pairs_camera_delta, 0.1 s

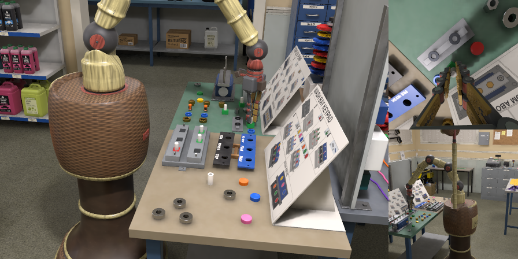R 231 -50 1578, -2 90 43, 68 -31 67, 11. Base. Camera 1498, 2 -90 -43

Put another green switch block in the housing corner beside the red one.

position x=+0 y=-18 z=-9 rotation rx=+0.0 ry=-0.5 rz=-0.1 grip=-11
